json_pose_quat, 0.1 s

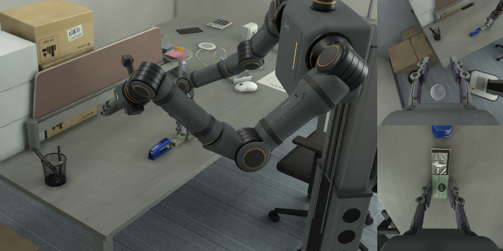R 321 -582 22, 0 0 -100, 71 -71 0, 34. L 608 83 500, 29 -67 -68, -94 -32 -9, 48. Camera 640 1387 1196, -15 -86 -49, -99 14 4
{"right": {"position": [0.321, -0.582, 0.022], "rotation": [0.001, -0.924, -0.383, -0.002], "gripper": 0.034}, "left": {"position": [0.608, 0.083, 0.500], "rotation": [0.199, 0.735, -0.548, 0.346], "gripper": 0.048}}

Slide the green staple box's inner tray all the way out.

{"right": {"position": [0.321, -0.582, 0.023], "gripper": 0.056}}
